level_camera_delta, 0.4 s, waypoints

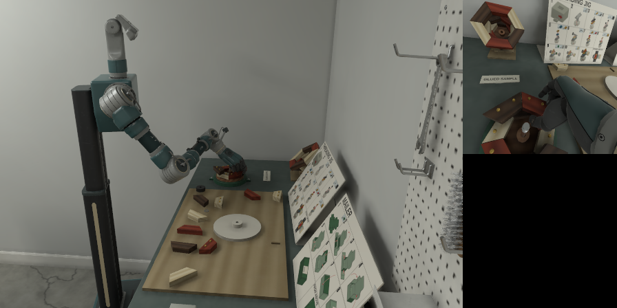R 35 717 1701, 23 92 32, 82 0 -58, 29, tips 15 16 124, 15 77 126, 7 44 70, -10 40 62, -21 39 57. Base. Camera 1648, 0 35 94, 100 0 0

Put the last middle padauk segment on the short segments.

R488476472500500500499t500500500i500500500m500500504r500501504l500500502 B500500500
